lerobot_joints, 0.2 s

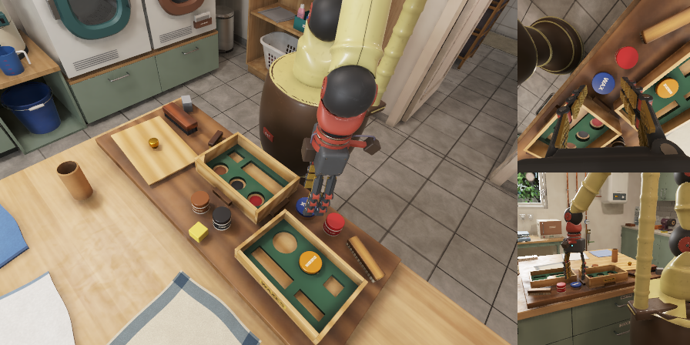R joints -49 4 36 103 0 38 80, 341 366 973, -1 0 -100, 51 86 0, 66. Torso joints 254. Camera 693 616 1505, -40 -52 -76, -84 53 8
{"j1.pos": -49.4, "j2.pos": 4.0, "j3.pos": 35.5, "j4.pos": 102.8, "j5.pos": 0.5, "j6.pos": 37.7, "j7.pos": 79.6, "grip.pos": 50, "t1.pos": 254.2}

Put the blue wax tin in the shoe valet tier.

{"j1.pos": -49.4, "j2.pos": 3.9, "j3.pos": 35.5, "j4.pos": 102.8, "j5.pos": 0.5, "j6.pos": 37.8, "j7.pos": 79.6, "grip.pos": 50, "t1.pos": 254.2}
